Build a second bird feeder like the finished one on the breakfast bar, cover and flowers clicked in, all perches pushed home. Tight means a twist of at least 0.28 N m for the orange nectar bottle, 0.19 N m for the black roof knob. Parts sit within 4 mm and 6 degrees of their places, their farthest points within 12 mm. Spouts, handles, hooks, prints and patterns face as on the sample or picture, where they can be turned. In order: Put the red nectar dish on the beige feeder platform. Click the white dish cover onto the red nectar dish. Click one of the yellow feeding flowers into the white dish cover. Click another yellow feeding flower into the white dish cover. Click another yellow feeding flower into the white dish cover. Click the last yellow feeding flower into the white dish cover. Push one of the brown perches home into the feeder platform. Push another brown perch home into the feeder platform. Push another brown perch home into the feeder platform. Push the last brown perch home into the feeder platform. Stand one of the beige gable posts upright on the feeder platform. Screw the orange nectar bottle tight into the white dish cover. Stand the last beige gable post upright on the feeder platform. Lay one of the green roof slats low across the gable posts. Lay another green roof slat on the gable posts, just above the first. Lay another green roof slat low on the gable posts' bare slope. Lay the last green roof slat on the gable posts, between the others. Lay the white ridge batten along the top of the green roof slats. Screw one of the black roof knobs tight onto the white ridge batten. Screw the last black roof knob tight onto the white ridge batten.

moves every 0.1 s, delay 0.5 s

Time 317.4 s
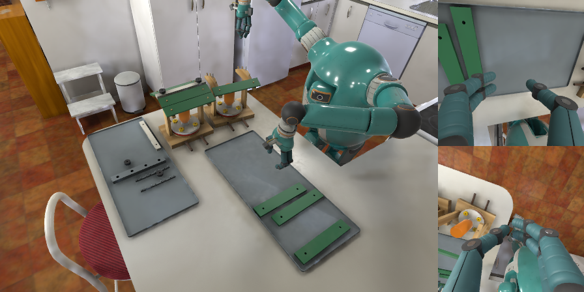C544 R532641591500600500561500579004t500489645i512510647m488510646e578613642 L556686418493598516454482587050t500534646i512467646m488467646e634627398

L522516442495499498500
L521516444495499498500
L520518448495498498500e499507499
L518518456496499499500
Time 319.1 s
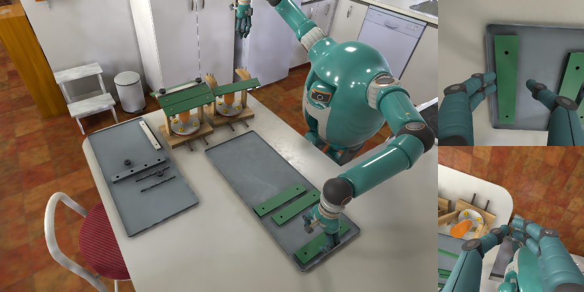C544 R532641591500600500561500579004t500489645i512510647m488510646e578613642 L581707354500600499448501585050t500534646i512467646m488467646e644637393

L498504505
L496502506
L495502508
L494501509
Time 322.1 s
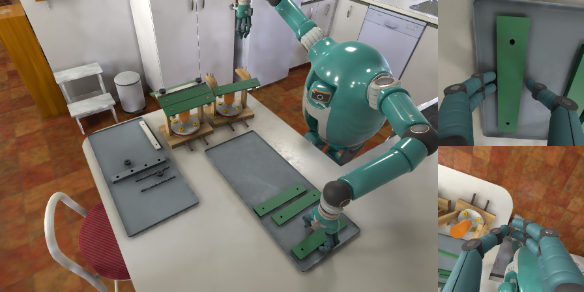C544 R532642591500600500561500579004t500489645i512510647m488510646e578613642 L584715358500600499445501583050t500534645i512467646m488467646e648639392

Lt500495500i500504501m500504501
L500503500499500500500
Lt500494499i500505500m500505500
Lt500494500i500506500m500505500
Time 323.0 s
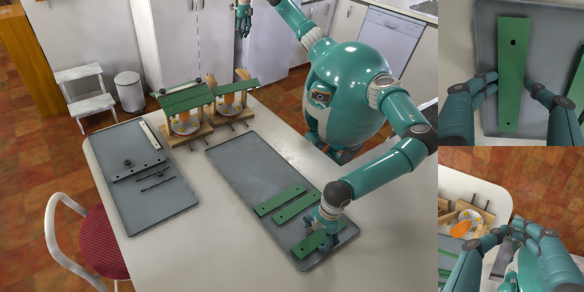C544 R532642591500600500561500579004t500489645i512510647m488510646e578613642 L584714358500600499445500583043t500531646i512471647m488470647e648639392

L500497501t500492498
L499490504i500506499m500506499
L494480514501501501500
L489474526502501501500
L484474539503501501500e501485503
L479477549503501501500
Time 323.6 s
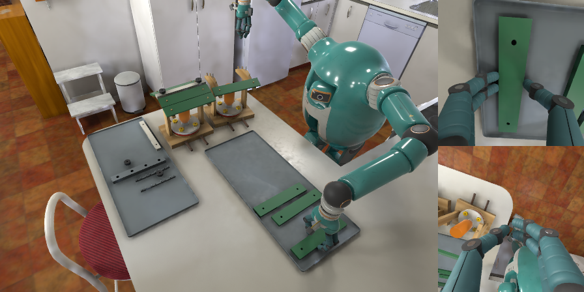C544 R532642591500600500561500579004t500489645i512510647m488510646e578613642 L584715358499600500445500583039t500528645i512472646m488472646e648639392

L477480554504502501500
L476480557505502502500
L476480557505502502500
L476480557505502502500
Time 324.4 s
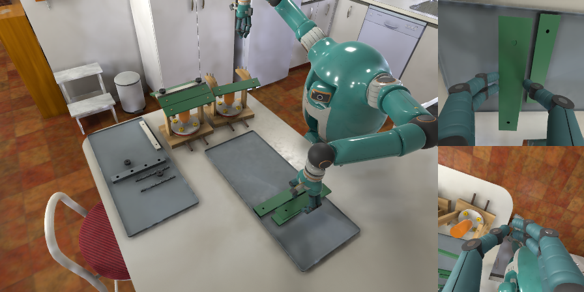C544 R532641591500600500561500579004t500489645i512510647m488510646e578613642 L572698386496600506448493585039t500528645i512473646m488472646e647631393

L476480556505502502500
L476480556504502502500
L477480556504502502500e470490518
L477480557505502502500e469489521
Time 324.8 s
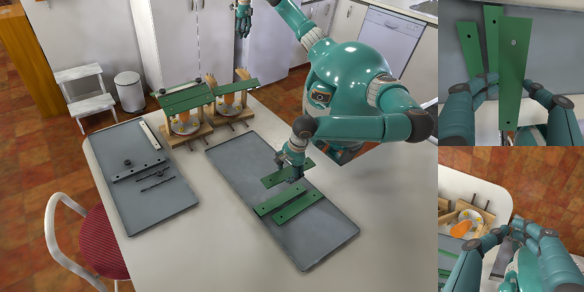C544 R532641591500600500561500579004t500489645i512510647m488510646e578613642 L562689411494599512450487586039t500528645i512473646m488472646e639627396

L477480557505501502500
L476480556504501502500
L476480557504502503500
L476480557504502503500
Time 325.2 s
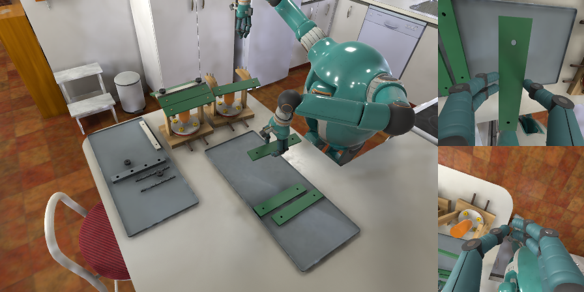C544 R532641591500600500561500579004t500489645i512510647m488510646e578613642 L551681435491598518453480586039t500528645i512473646m488472646e627625401

L477481556504502503500
L477480557504502503500e473491537
L476480557504502502500e474491542
L476480556504502502500e476493544
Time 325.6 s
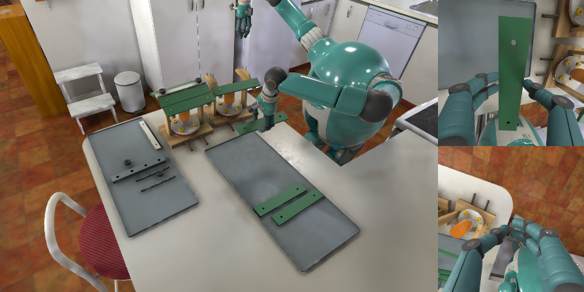C544 R532641591500600500561500579004t500489645i512510647m488510646e578613642 L541672459489596524456474586039t500528645i512473646m488472646e613621411

L477481556504501503500
L478483553504501503500
L481489546504501503500
L484498537503501502500
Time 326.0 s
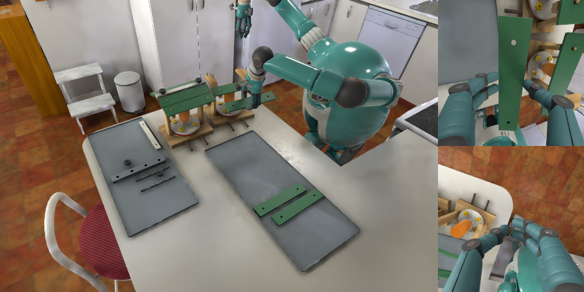C544 R532641591500600500561500579004t500489645i512510647m488510646e578613642 L531663484486594530460467585039t500528645i512473646m488472646e600618426

L490505523
L496507511
L499506503
hold
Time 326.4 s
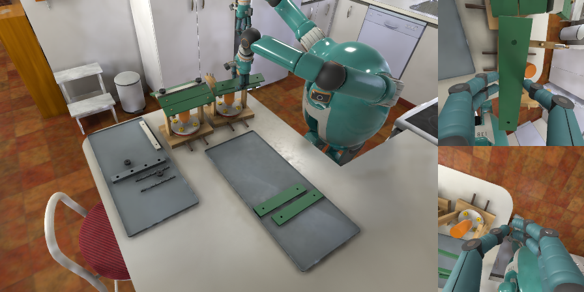C544 R532641591500600500561500579004t500489645i512510647m488510646e578613642 L521655508484592536463461584039t500528645i512473646m488472646e591616446

hold
hold
L499500499501501500500
L498501499
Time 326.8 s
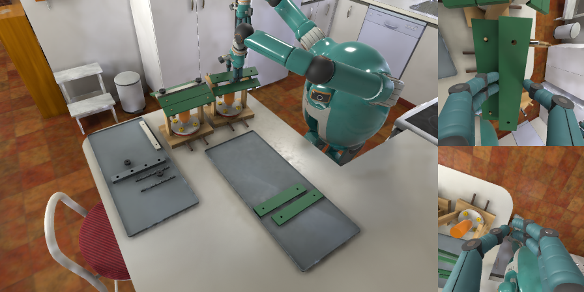C544 R532642591500600500561500579004t500489645i512510647m488510646e578613642 L516656520483591538464458584039t500528645i512473646m488472646e587618456

L497502499502501498500
L497504501502501497500
L498505501502502496500
L499504502502502496500
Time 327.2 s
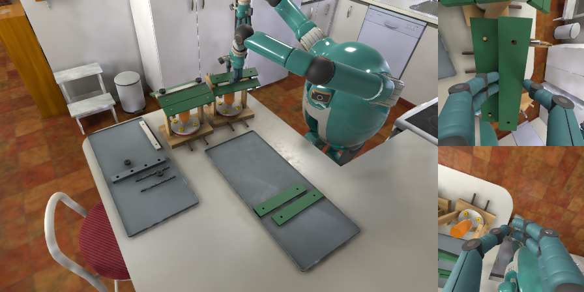C544 R532641591500600500561500579004t500489645i512510647m488510646e578613642 L516657520483591538465458584039t500528645i512473646m488472646e587618456

L499502501501501497500
L499502501
hold
hold
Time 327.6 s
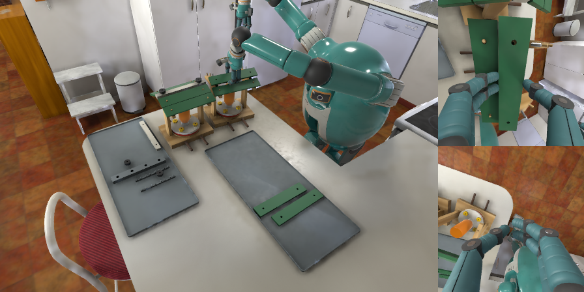C544 R532641591500600500561500579004t500489645i512510647m488510646e578613642 L515658520487590541465457583039t500528645i512473646m488472646e586620457

hold
L500500500500500501500
L501501500499500502500
L501501500499499502500
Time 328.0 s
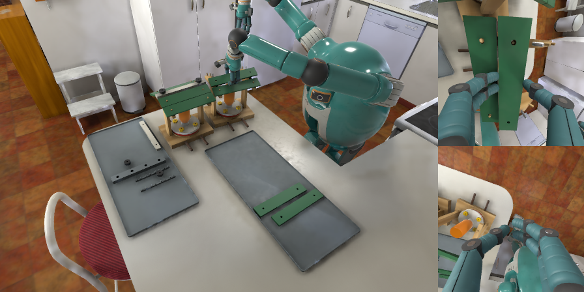C544 R532641591500600500561500579004t500489645i512510647m488510646e578613642 L515659520490590542465457583039t500528645i512472646m488472646e584622461

L501501501499499502500
hold
hold
hold
L499501501500499500500
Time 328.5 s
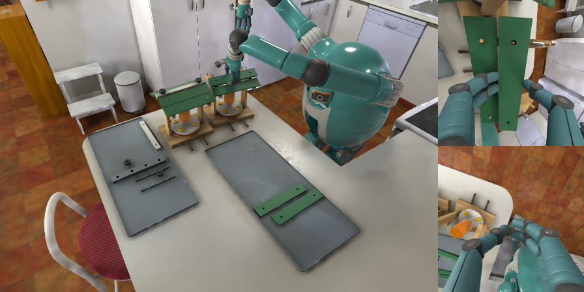C544 R532641591500600500561500579004t500489645i512510647m488510646e578613642 L515659520489590542465457583039t500528645i512473646m488472646e585622460

hold
hold
hold
hold
L500501501500500501500
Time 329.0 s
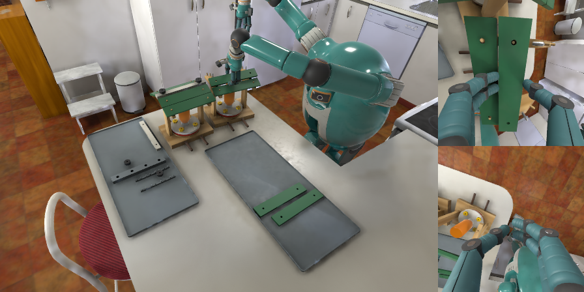C544 R532642591500600500561500579004t500489645i512510647m488510646e578613642 L515659520487590541465457584039t500528645i512473646m488472646e585621458

hold
L500501500500499501500
L500501500
L500501500500500500500
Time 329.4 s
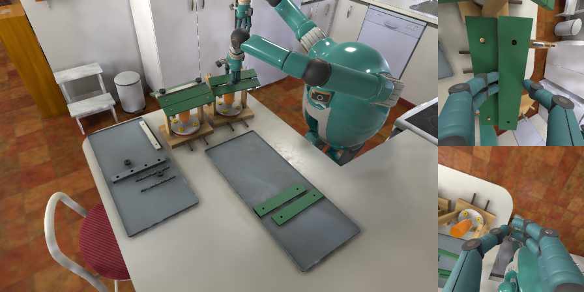C544 R532642591500600500561500579004t500489645i512510647m488510646e578613642 L515659520487590541465457583039t500528645i512473646m488472646e585621459

hold
hold
L500501501501500500500
L499501501501501500500
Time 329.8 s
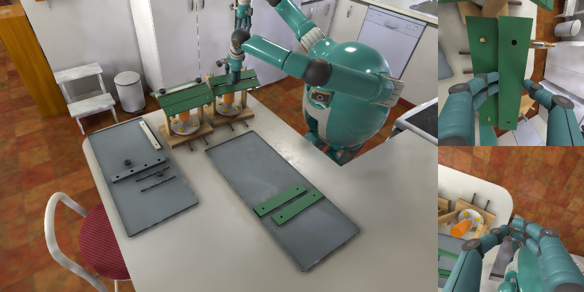C544 R532641591500600500561500579004t500489645i512510647m488510646e578613642 L515659521485590540465457583038t500528645i512473646m488472646e585621458

hold
hold
hold
L500502500501500500500
hold
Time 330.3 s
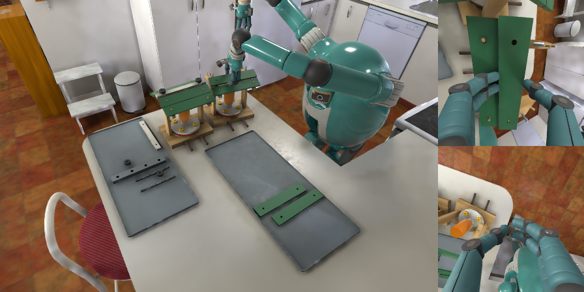C544 R532641591500600500561500579004t500489645i512510647m488510646e578613642 L515659521485590540465457583038t500529645i512473646m488473646e585621458

hold
hold
L499501501
L499501501500501500500
hold
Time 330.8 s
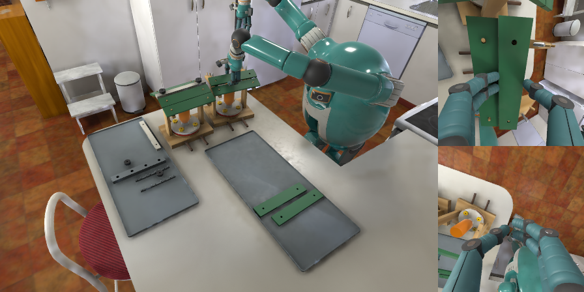C544 R532641591500600500561500579004t500489645i512510647m488510646e578613642 L515660521485590541465457583038t500529645i512473646m488473646e585621458

hold
L499501501501501500500
L499502501501501499500
hold
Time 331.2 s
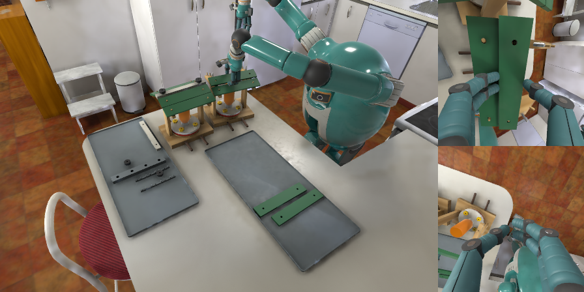C544 R532641591500600500561500579004t500489645i512510647m488510646e578613642 L515660521485590541465457583038t500529645i512473646m488473646e585621458

L500503501501500499500
hold
hold
L499502500
L498501500500501500500
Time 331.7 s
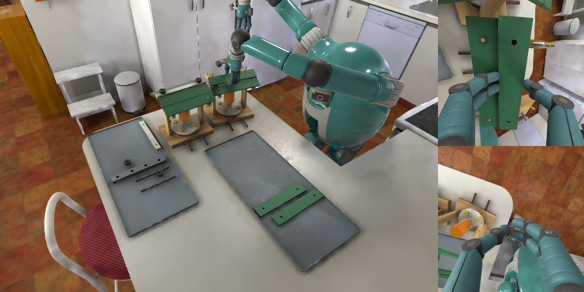C544 R532641591500600500561500579004t500489645i512510647m488510646e578613642 L515659521486590542466456583038t500529645i512473646m488473646e585621458

L499501500
L500501500501500500500
L501501501
L501501501500500500500
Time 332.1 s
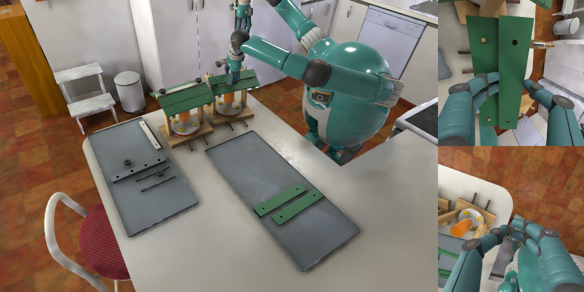C544 R532641591500600500561500579004t500489645i512510647m488510646e578613642 L515660521486590542466456583038t500529645i512474646m488473646e585622458

L500501501500501500500
L499501501500501500500
hold
hold
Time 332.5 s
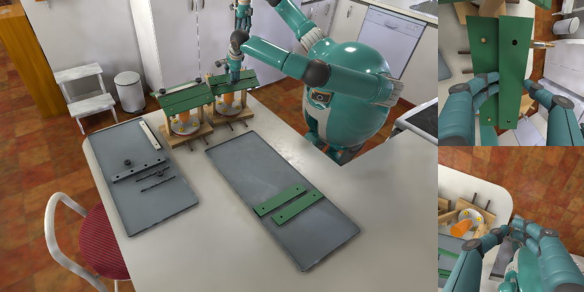C544 R532641591500600500561500579004t500489645i512510647m488510646e578613642 L515659521486590542466456583038t500529645i512473646m488473646e585622458

hold
L500502500501500499500
Lt500491498i500504500m500504499
L499503500501501499500
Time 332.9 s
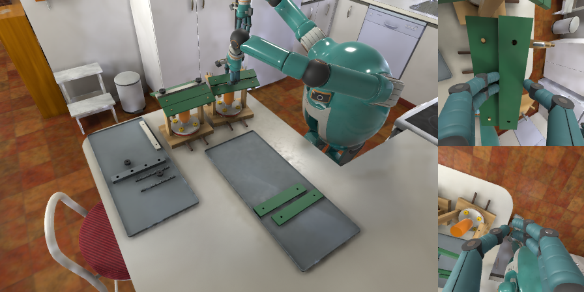C544 R532641591500600500561500579004t500489645i512510647m488510646e578613642 L515659521486590542467456583039t500529645i512473646m488473646e585622459

hold
L500503501500500499500
hold
hold
L499502500
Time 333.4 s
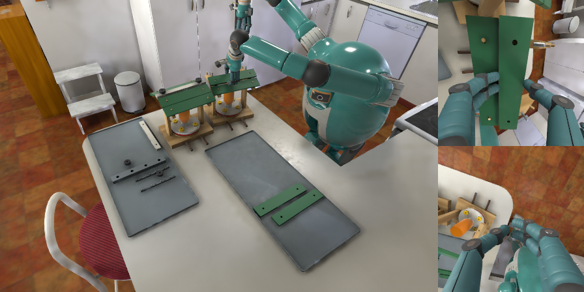C544 R532641591500600500561500579004t500489645i512510647m488510646e578613642 L515659521487589543467455583038t500529645i512473646m488473646e585622459

L499501500
L500501501
hold
L500501501500501500500
hold
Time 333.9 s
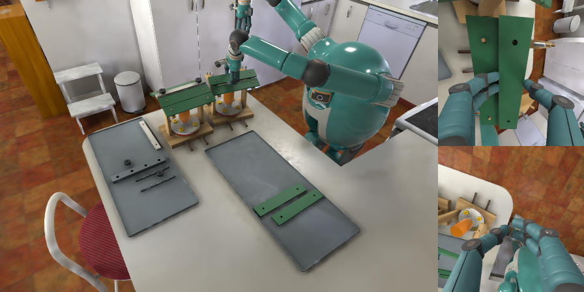C544 R532642591500600500561500579004t500489645i512510647m488510646e578613642 L515660521488590543467456583038t500529645i512474646m488473646e585622459

L499501501500501500500
hold
hold
L499501500
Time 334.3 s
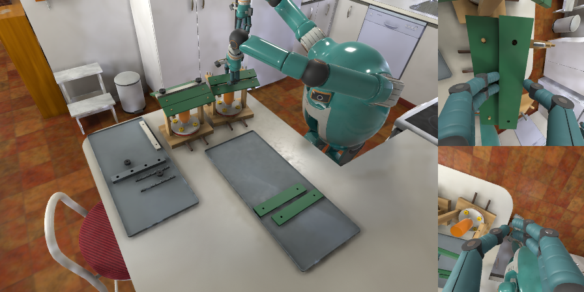C544 R532641591500600500561500579004t500489645i512510647m488510646e578613642 L515659521488590543467456583038t500529645i512473646m488473646e585622460

L499502500
L499502500501500499500
L499503500
hold
L500503501501501499500
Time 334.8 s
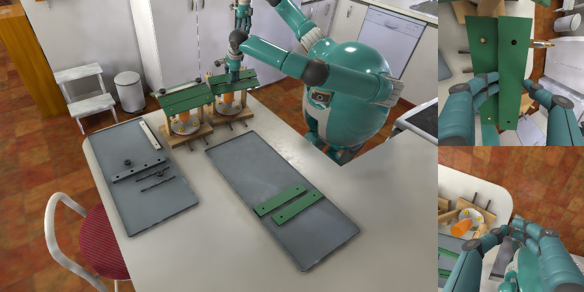C544 R532641591500600500561500579004t500489645i512510647m488510646e578613642 L514659522488590542468456584038t500528645i512473646m488473646e584622460

hold
hold
L500502501
hold
hold
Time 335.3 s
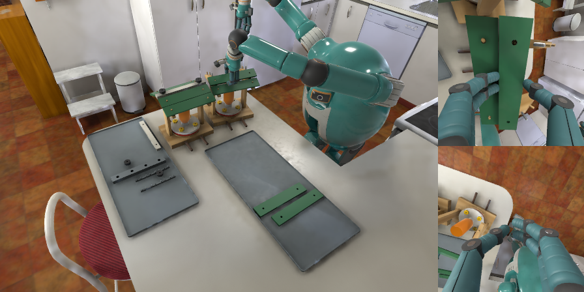C544 R532641591500600500561500579004t500489645i512510647m488510646e578613642 L514659521489590543468456584038t500529645i512473646m488473646e584622461

L500501501500499499500
hold
L499501501
hold
L499502500
hold
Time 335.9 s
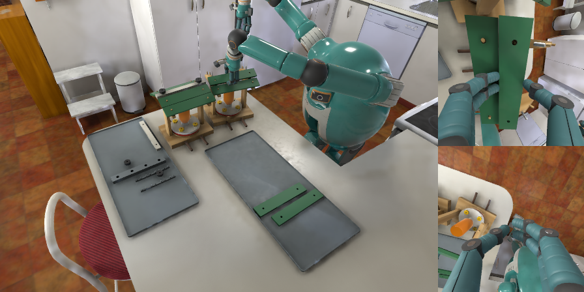C544 R532641591500600500561500579004t500489645i512510647m488510646e578613642 L514659522490589544468456584038t500529645i512473646m488473646e584623461

hold
hold
L499502500500500501500
L500502500
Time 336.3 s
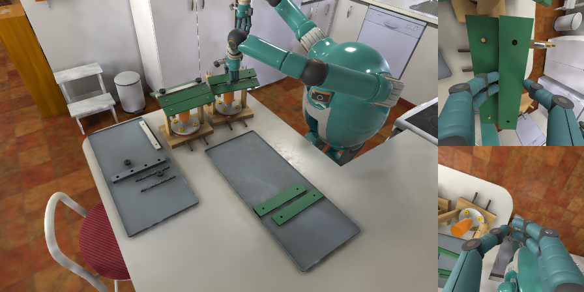C544 R532641591500600500561500579004t500489645i512510647m488510646e578613642 L514659522490590543467456584038t500529645i512473646m488472646e584623462

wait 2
L500502501
hold
L501501501
L500501501501499499500
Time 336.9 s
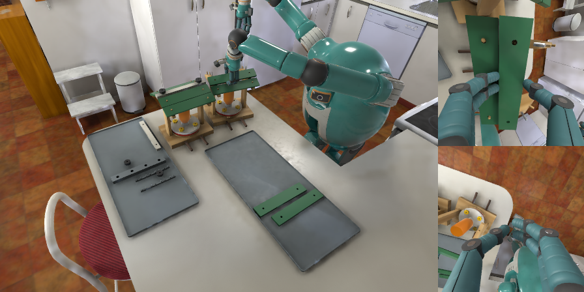C544 R532641591500600500561500579004t500489645i512510647m488510646e578613642 L514659522489590543467456584038t500529645i512473646m488472646e584622461

hold
L499502500
L499502500500500500500
L499502500500501500500
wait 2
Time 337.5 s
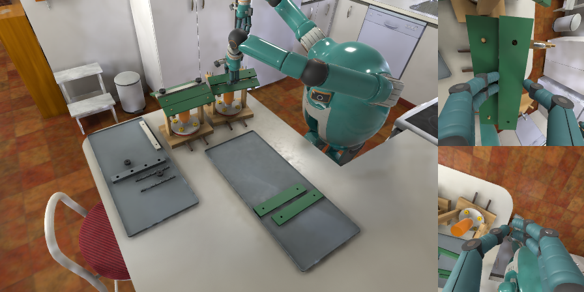C544 R532641591500600500561500579004t500489645i512510647m488510646e578613642 L514659522489590543466456583038t500528645i512473646m488472646e584622461

hold
L500502500500499500500
L500502501500499501500
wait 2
L500502500
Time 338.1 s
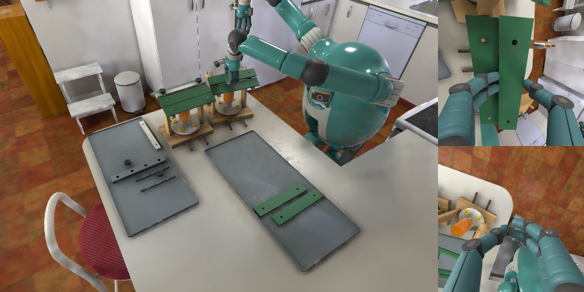C544 R532641591500600500561500579004t500489645i512510647m488510646e578613642 L514659522489590543467456583038t500529645i512473646m488472646e584623461

hold
hold
L500502501500500500500
L501502502500501501500
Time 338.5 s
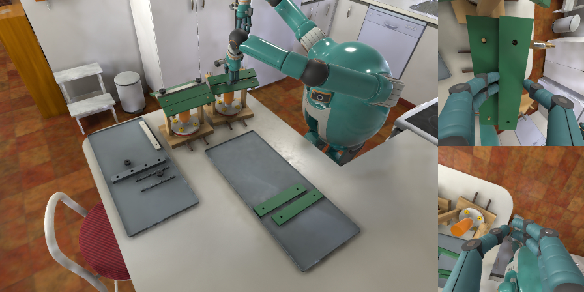C544 R532641591500600500561500579004t500489645i512510647m488510646e578613642 L514659522488590543467456583038t500529645i512473646m488472646e584622461

L500501502
L499501501
L498501500
L498502500
L499502500500499500500
L500502500
hold
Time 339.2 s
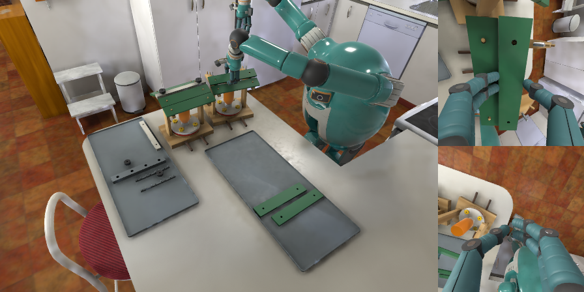C544 R532641591500600500561500579004t500489645i512510647m488510646e578613642 L514659522487590543468456584038t500528645i512473646m488472646e584622460

hold
L500502500501500499500
hold
L499502500501501499500
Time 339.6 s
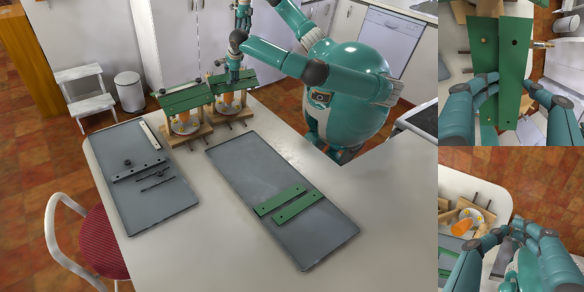C544 R532641591500600500561500579004t500489645i512510647m488510646e578613642 L514659522487590542468456584038t500528645i512473646m488472646e584622461

L499503501
hold
hold
Lt500495499i500502500m500502500
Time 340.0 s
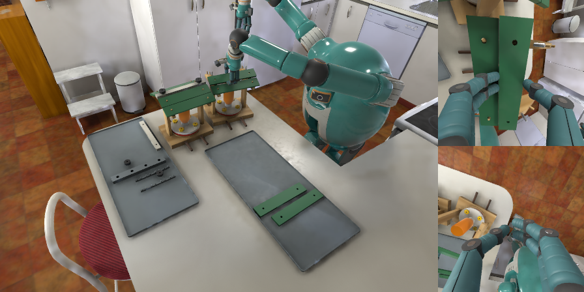C544 R532641591500600500561500579004t500489645i512510647m488510646e578613642 L514659522487590543467456583038t500529645i512473646m488472646e584622460

L500502500t500499500i500500501m500500501
L500501500t500501500i500498500m500498500
Lt500503500i500497500m500497500
Lt500503499i500495500m500495499
Lt500503500m500496500
Lt500502500i500495501
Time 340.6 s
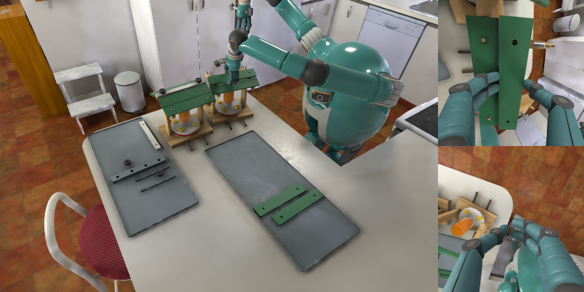C544 R532641591500600500561500579004t500489645i512510647m488510646e578613642 L514659522488589543468456584039t500529646i512473646m488472646e584622461

Li500495501m500499500
Li500495501
Li500495501
L499500499t500501500i500494501
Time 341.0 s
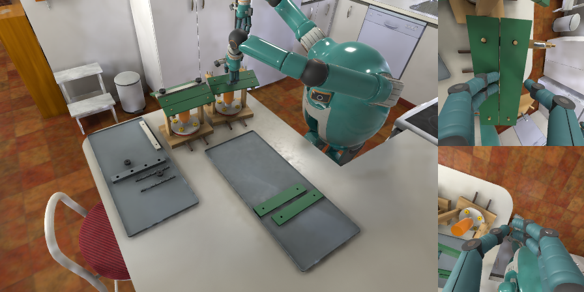C544 R532641591500600500561500579004t500489645i512510647m488510646e578613642 L514660522488589543468456584043t500532646i512472646m488470646e584623461

L500496497
L503492492i500495500
L509492480498499499500t500501500i500499500
L514497466497498498500i500502500m500499500
L519508453496497498500
L522517446495497497500e519498450
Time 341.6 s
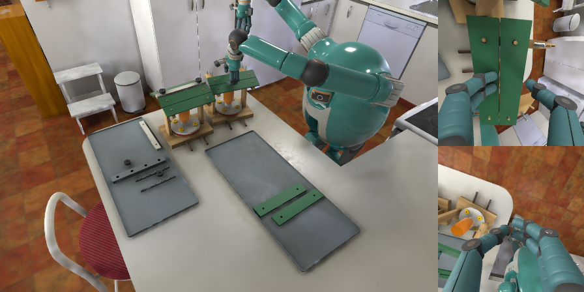C544 R532641591500600500561500579004t500489645i512510647m488510646e578613642 L514659522488589543468455584048t500533646i512468646m488468646e584623461

L524521443495498497500
L525521442495498497500
L525523442494497496500
L524522442494497496500
